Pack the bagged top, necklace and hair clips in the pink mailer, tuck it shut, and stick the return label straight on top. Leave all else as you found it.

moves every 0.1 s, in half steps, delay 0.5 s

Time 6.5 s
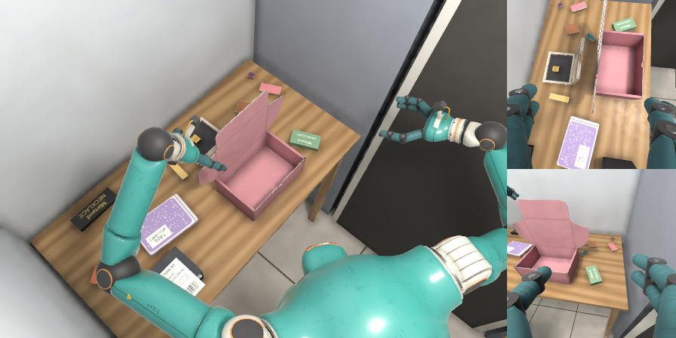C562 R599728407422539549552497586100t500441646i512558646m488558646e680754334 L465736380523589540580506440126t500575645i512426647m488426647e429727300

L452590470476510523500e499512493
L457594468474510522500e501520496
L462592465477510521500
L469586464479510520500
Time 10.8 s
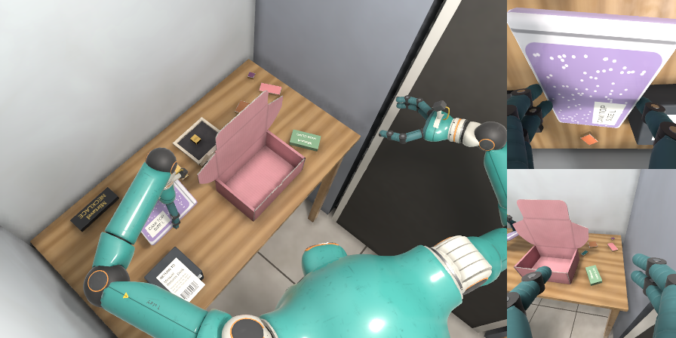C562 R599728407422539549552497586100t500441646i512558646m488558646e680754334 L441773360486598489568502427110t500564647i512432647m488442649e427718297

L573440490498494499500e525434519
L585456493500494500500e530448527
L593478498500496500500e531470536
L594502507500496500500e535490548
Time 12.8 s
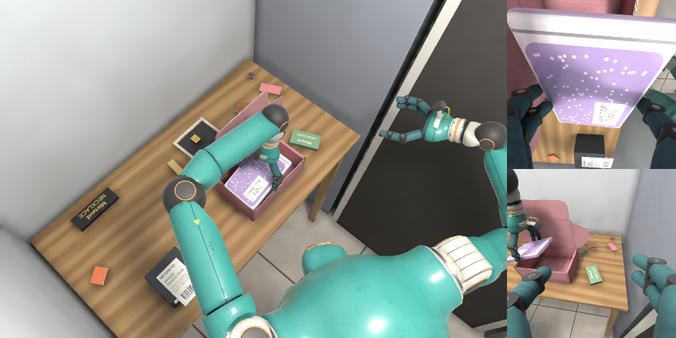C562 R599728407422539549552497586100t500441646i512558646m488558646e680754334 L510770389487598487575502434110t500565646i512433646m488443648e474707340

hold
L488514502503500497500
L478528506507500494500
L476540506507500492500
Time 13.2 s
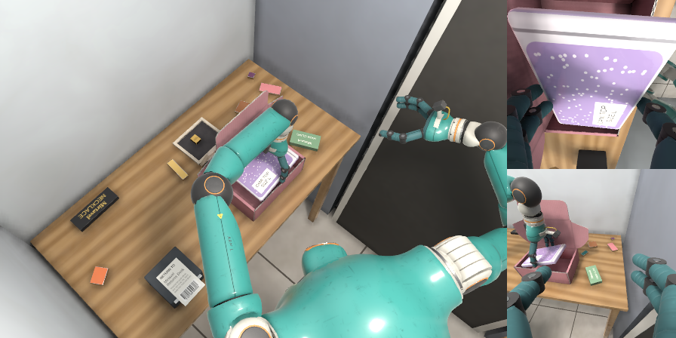C562 R599728407422539549552497586100t500441646i512558646m488558646e680754334 L514776397486598488575502434110t500565646i512433646m488443648e481710342

L481544505507502492500
L488550502509502493500
L497554501510500491500
L500552500507500492500e482524491
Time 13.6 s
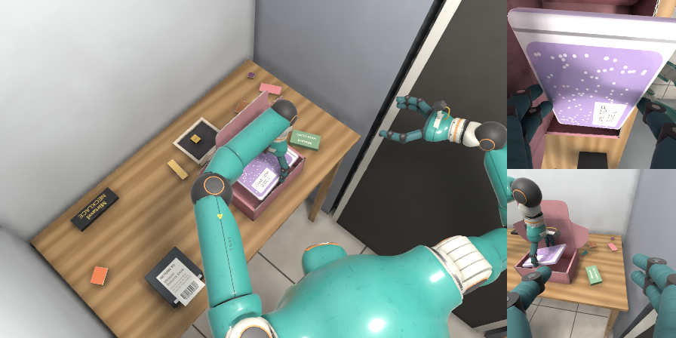C562 R599728407422539549552497586100t500441646i512558646m488558646e680754334 L512779397488599490575502434110t500565646i512433646m488443648e478712341

L498544499507500494500
L501536498
L500530500t500493502i500508502m500502501
L500516500t500507499i500493499m500494499
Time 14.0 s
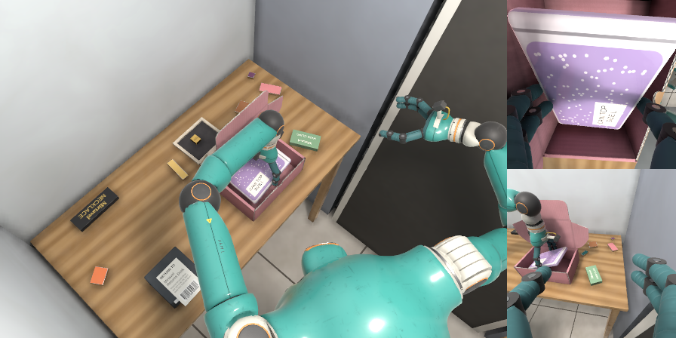C562 R599728407422539549552497586100t500441646i512558646m488558646e680754334 L509789398493600496575502434110t500565646i512433646m488443648e472718339

Lt500515498i500483498m500487498
Lt500514498i500483498m500488498
hold
hold
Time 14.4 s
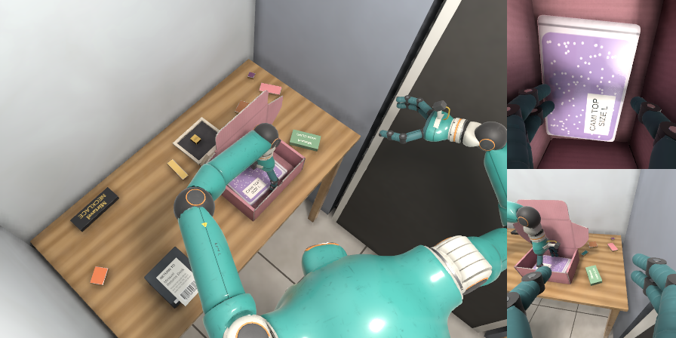C562 R599728407422539549552497586100t500441646i512558646m488558646e680754334 L509798398497600500575502434092t500555648i512446649m488446649e471722338

Lt500503499
Li500497499m500499500
L502500501i500496498
Lt500503498
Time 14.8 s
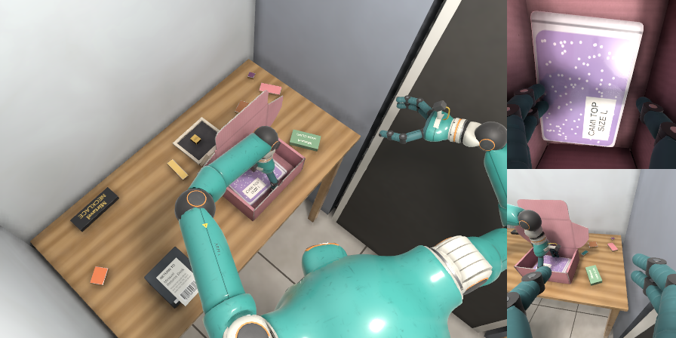C562 R599728407422539549552497586100t500441646i512558646m488558646e680754334 L509800398497600500575503434119t500569646i512430647m488434647e471723338

Lt500504498i500495498
hold
Li500494498
Lt500505498i500493497
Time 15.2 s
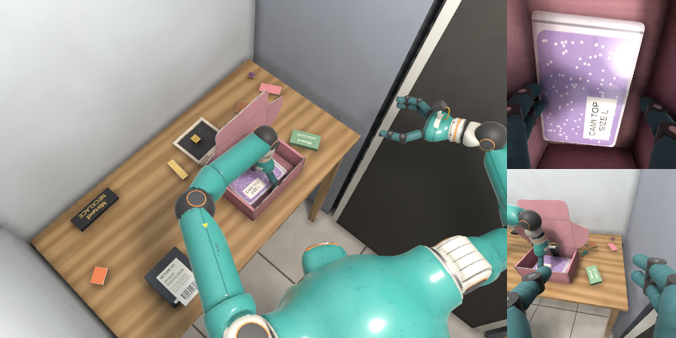C562 R599728407422539549552497586100t500441646i512558646m488558646e680754334 L509800398497600500575502434121t500569646i512431648m488432647e471723338

R496508494t500510500i500491500m500491500 L500494500t500496500i500502499m500504500
R491522486t500513500i500487500m500487500 L500486500t500495500i500503499
R487532480i500488500m500488500 L498476499i500504499
R488534480t500506500i500494500m500494500 L498470499t500497500i500504500m500503500
R491524486t500503500i500497500m500497500 L500458500t500499501i500502501m500501500
R496510494t500500501i500493500m500493500 L500442500t500493502i500506502m500506501
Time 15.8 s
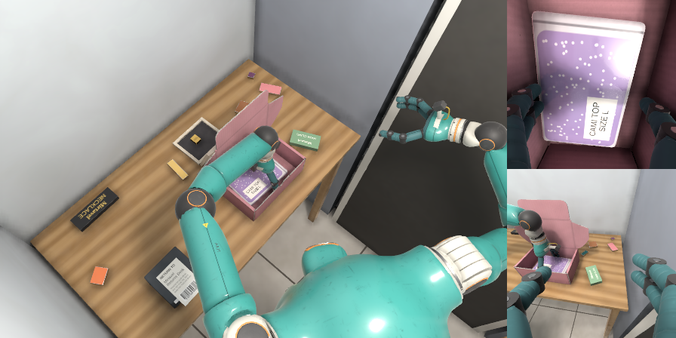C562 R599728407422539549552497586099t500441646i512557646m488557646e680754334 L509800398497600500575503434121t500570646i512431647m488432647e471723338

Rt500497500i500499500m500499500 L498432495t500495500i500508500m500505500
R500502500t500500499i500498500m500498500 L496432483498500499500t500491499i500510499m500510499e481454493
Rt500502499i500502500m500502500 L488436461496498500500t500493499i500509499m500509499
L479446434496496500500t500494499i500510499m500510499
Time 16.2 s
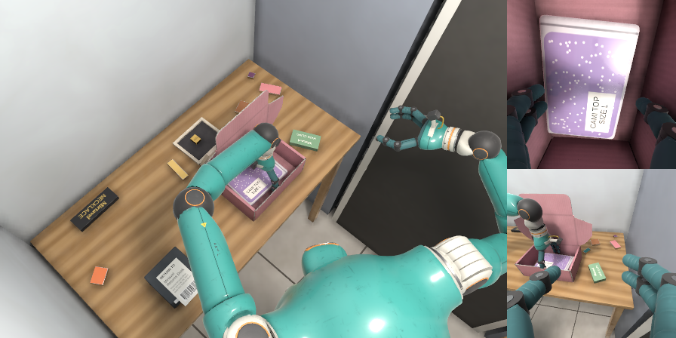C562 R597735403422539549552497586074t500454646i512545646m488545646e679759329 L509794398497600500575502434110t500564646i512436647m488437647e470719338

L471452415496496500500t500495500i500512500m500512500
L465452411494496500500t500494500i500505500m500505500
R500498500 L459450415494496500500t500493500i500505500m500505500
L452450421493494501500t500492500i500503500m500503500
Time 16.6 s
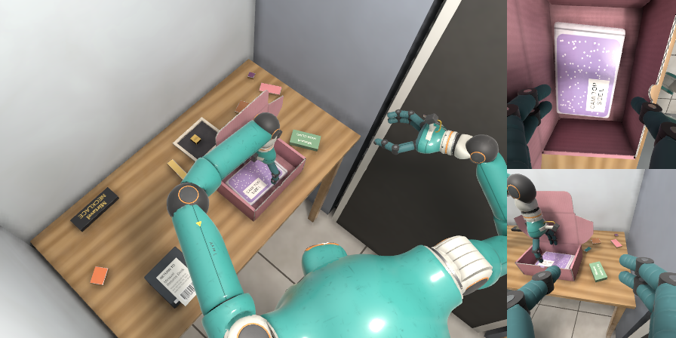C562 R596735403422539549552497586072t500453646i512542646m488542646e679759329 L509779395497600500575502434093t500556646i512446647m488446647e465710336

L445450428t500501500i500504500m500504500e445464439
L435450437496496500500t500501500i500502500m500502500e447464434
L420454451t500497500
L407464467496498500500t500494500i500503500m500503500
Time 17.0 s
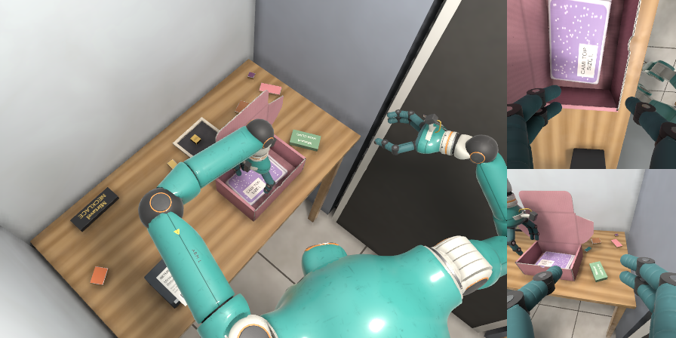C562 R596735403422539549552497586071t500455645i512543646m488543646e679759329 L502768377497600496577500436076t500549646i512456647m488456647e450703326

L403474485t500498500i500501500m500501500
L398488502498502499500t500497500i500503500m500503500
L397502515502504501500t500500499i500499500m500499500
L398516524504504501500
